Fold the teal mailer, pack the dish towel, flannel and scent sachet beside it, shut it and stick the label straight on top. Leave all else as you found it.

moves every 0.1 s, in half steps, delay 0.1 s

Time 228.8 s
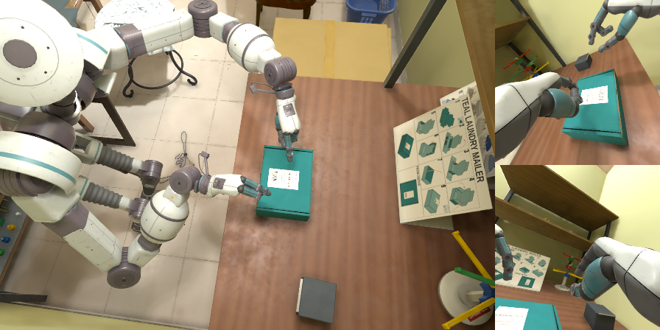C566 R502727328584553488547418467010t521536654i523580655m509554593e374786278 L527740384505599487466514593000t544404617i541364650m508450580e448704504

R498498499
R496498499 L498500501
hold
hold
R500500500
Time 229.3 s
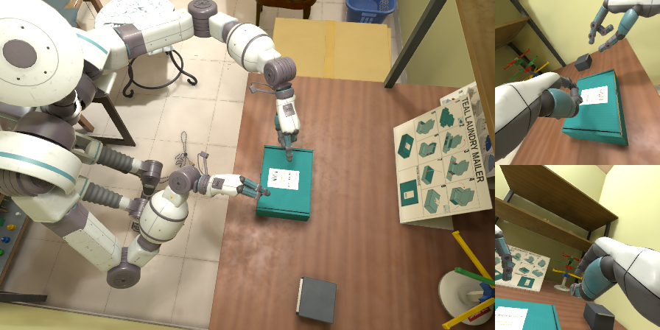C566 R502727328584553488547418467010t521536654i523580655m509554593e374786277 L526740384505599487466514593000t544404617i540364650m508450580e448704504

hold
Lt500501501i499500500
Lt500512514i497501501m500501508
Lt494545534i494503502m499495537
Lt488578536i492506503m499466563
Lt483589520i493506503m499428560
Lt483562503i496503501m499435533
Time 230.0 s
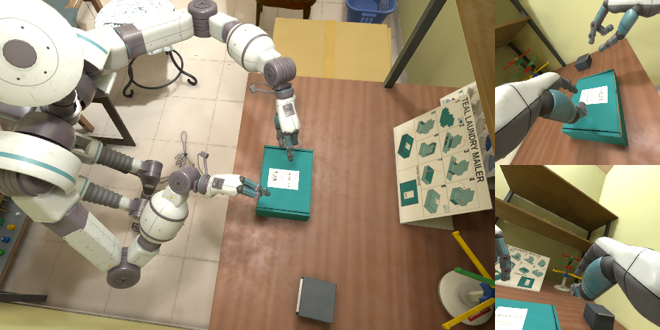C566 R502727328584553488547418467010t521536654i523580655m509554593e374786277 L526740384505599487466514593042t536463655i533369652m507433636e448704504

Lt489534495i498501501m499461508
Lt494515496m499480500
Lt498507498
hold
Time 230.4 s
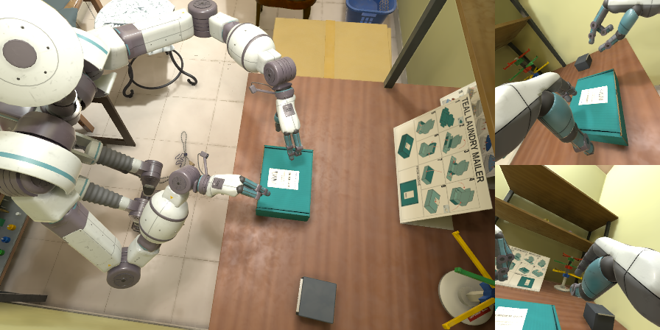C566 R502727328584553488547418467010t521536654i523580655m509554593e374786277 L526740384505599487466514593119t522513652i530370653m506374655e448704504

hold
Rt500497500i500505501m499500503
Rt500484503i500519503m499503520
Rt500466502i501531502m497526548
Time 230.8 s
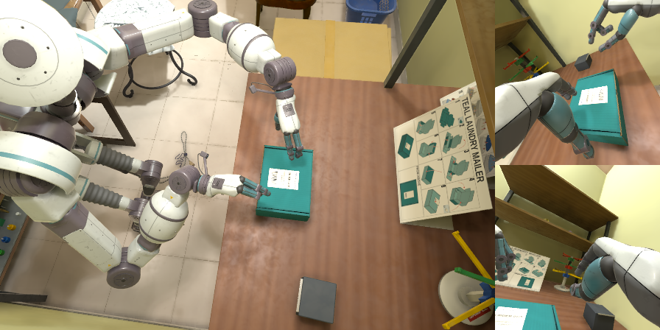C566 R502727328584553488547418467019t521531655i523587657m508554600e374786277 L526740384505599487466514593119t521514652i530370654m506370655e448704504

Rt501459498i505538498m497553553
Rt501467496i507530496m498564537
Ri505517496m500549512
Rt500492498m501526501
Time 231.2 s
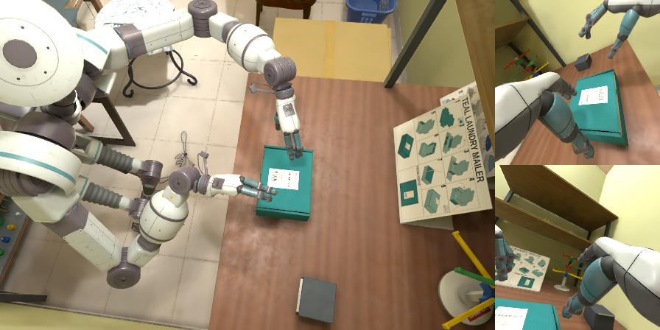C566 R502727328584553488547418467109t521490653i529626655m505613655e374786277 L526740384505599487466514593119t521514652i530370654m506370655e448704504

hold
Rm500504500
hold
hold
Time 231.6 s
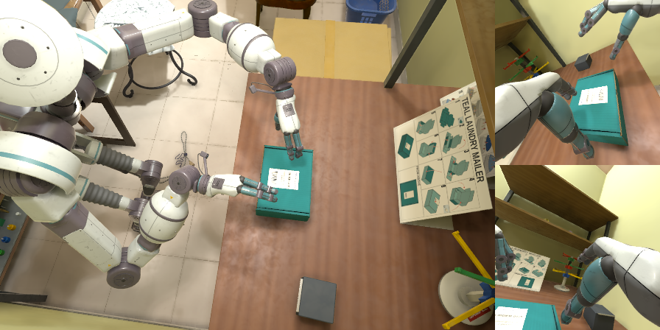C566 R502727328584553488547418467119t521486652i529625655m506630655e374786277 L526740384505599487466514593119t521514652i530370654m506370655e448704504

hold
hold
hold
hold
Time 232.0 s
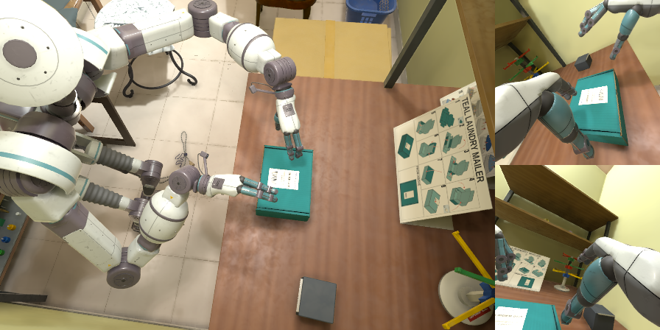C566 R502727328584553488547418467119t521486652i529625655m506630655e374786277 L526740384505599487466514593119t521514652i530370654m506370655e448704504

hold
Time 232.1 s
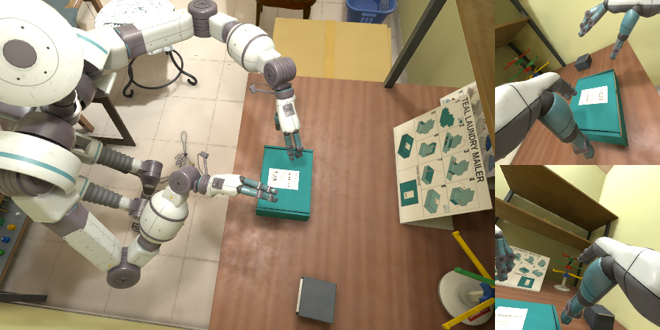C566 R502727328584553488547418467119t521486652i529625655m506630655e374786277 L526740384505599487466514593119t521514652i530370654m506370655e448704504

hold
hold
hold
hold
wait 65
done
